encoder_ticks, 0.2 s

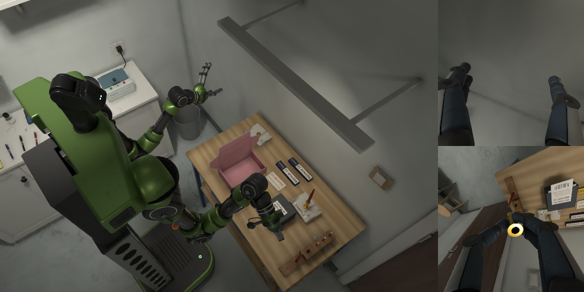R joints 27 5 141 -57 -110 -124, 355 -485 342, 17 -31 -93, 43 88 -22, 4, tips 0 -10 145, 12 10 147, -12 11 147. L joints -3 5 127 1 -76 30, 657 231 411, 97 26 2, 13 -41 -90, 126, tips 0 75 145, 12 -74 147, -12 -74 147. Torso joints 701. Base. Camera -5 -648 1467, 33 44 -83, 75 -66 -5
2350,2108,3648,1404,793,633,4,0,-10,145,12,10,147,-12,11,147,2015,2102,3490,2065,1184,2389,126,0,75,145,12,-74,147,-12,-74,147,701,0,0,2048

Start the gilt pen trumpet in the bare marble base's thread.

2347,2108,3649,1401,792,633,0,0,-2,142,12,3,144,-12,3,144,2017,2102,3489,2067,1185,2388,126,0,75,145,12,-74,147,-12,-74,147,701,1,3,2052
